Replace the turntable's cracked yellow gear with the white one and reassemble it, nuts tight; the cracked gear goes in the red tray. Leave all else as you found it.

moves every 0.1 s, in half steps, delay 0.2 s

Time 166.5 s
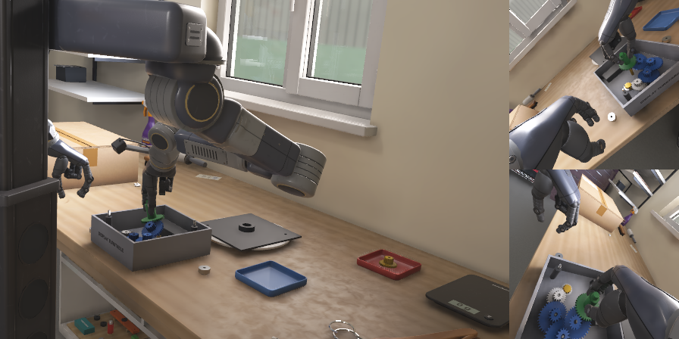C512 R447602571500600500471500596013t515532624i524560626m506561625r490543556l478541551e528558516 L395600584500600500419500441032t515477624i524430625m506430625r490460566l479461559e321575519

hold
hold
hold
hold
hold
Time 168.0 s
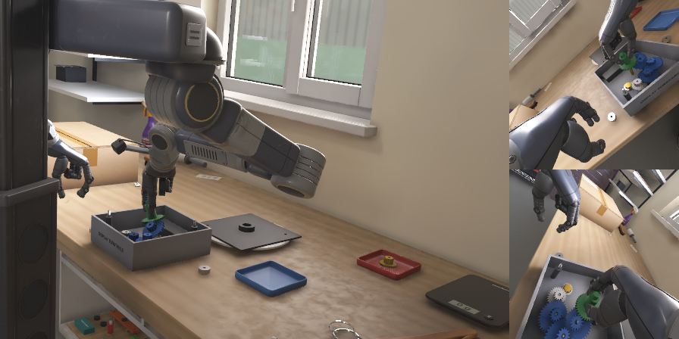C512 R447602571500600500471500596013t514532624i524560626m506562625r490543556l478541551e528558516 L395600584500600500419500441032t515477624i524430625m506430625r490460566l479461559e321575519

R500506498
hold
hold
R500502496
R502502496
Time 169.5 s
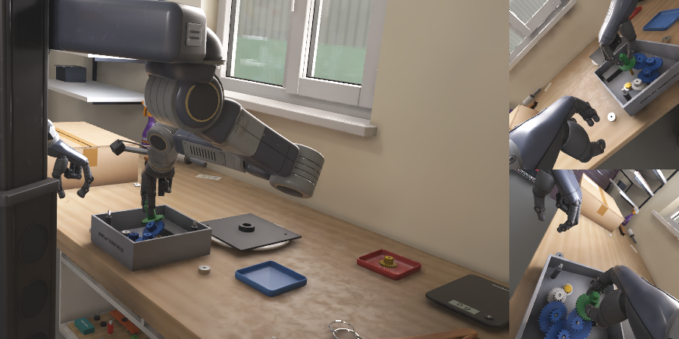C512 R446602571501600500471500596014t514532624i524559626m506561625r490543556l478541551e527558516 L395600583500600500419500441032t515477624i524430625m506430625r490460566l479461559e322575519

R504500498
hold
R504500500
R502498496
R502498494
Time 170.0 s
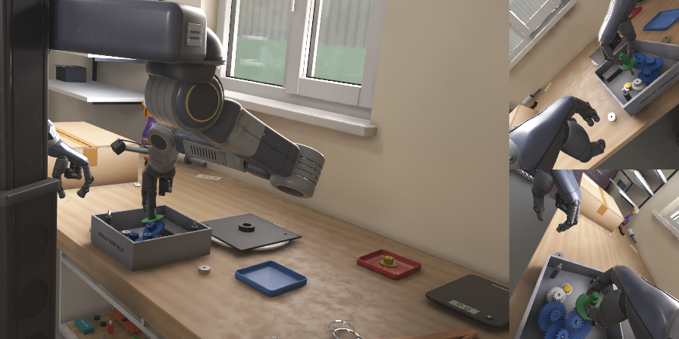C512 R447602571501600500471500596014t515532624i524559626m506561625r490543556l478541551e527558516 L395600584500600500419500441032t515477624i524430625m506430625r490460566l479461559e322575519

R500502494
R500506496
R500504498498500500500
R500504498
hold
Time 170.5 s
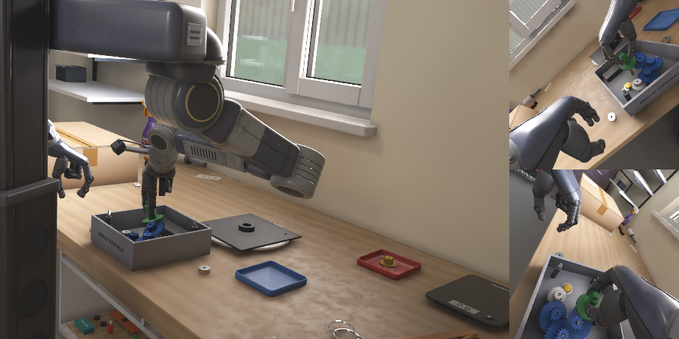C512 R447602571501600500471500596014t515532624i524559626m506561625r490543556l478541551e527558516 L395600584500600500419500441032t515477624i524430625m506430625r490460566l479461559e321575519

R500502496
hold
R498500496
R496498496
R496500496
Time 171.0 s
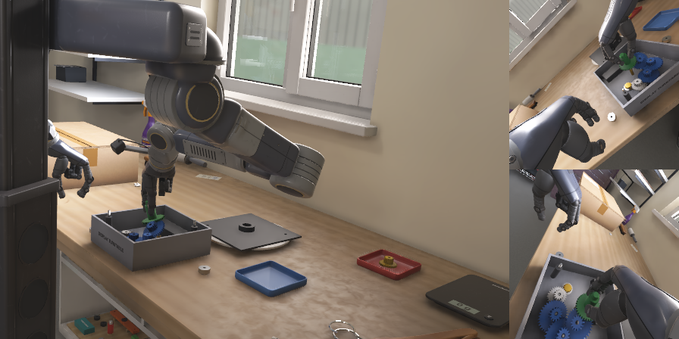C512 R447602571501600499471501596014t515531624i524559626m506561625r490543556l478541551e527558516 L395600584500600500419500441032t515477624i524430625m506430625r490460566l479461559e322575519

R498504498
hold
R500504498
R502504498
hold
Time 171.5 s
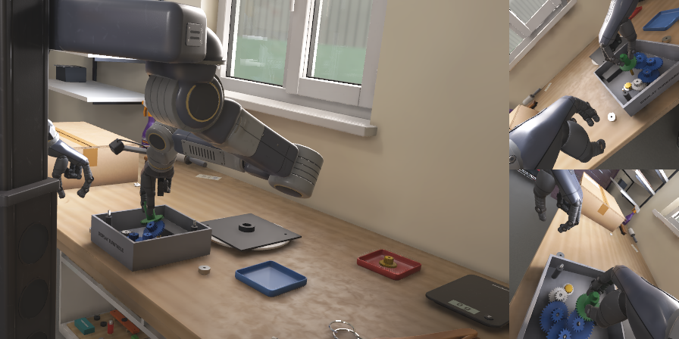C512 R446603571501600499471501596014t514531624i524559626m506561625r490543556l478541551e527558517 L395600584500600500419500441032t515477624i524430625m506430625r490460566l479461559e322575519

R502506498
hold
R502508498
hold
R504506498500500498500
hold
R502504498498500498500
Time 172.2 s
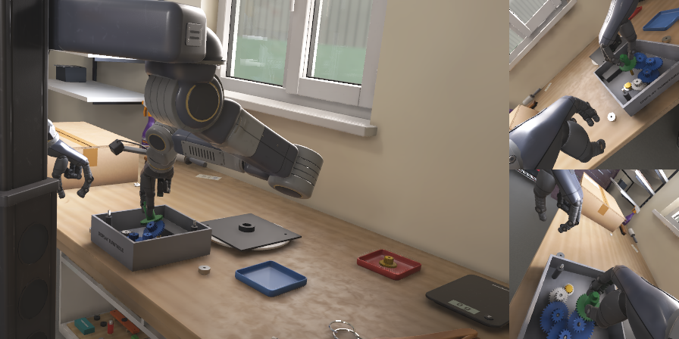C512 R446603571501600499471501596014t515531624i524559626m506561625r490543556l478541551e527559517 L395600583500600500419500441032t515477624i524430625m506430625r490460566l479461559e322575519

hold
R502506498
R502504496
R502502496
R502502498
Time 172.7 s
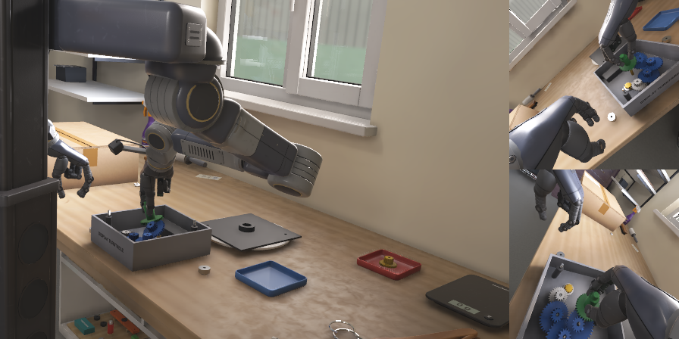C512 R446603571502600499471502596014t515531624i524559626m506561625r490543556l478541551e526558518 L395600584500600500419500441032t515477624i524430625m506430625r490460566l479461559e322575519

R502500498
hold
R502500498
R504498496
hold
